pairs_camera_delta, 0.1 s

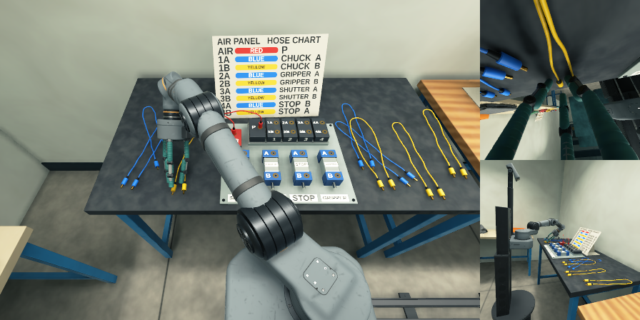R -218 68 767, -4 98 17, 88 -5 48, 45. Base. Head 0 55. Camera 690, 0 -57 -82

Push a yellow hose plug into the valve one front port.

position x=-1 y=+13 z=-6 rotation rx=-0.2 ry=+0.0 rz=-0.4 grip=-1 | base forward=+0 left=+0 turn_left=+0.0
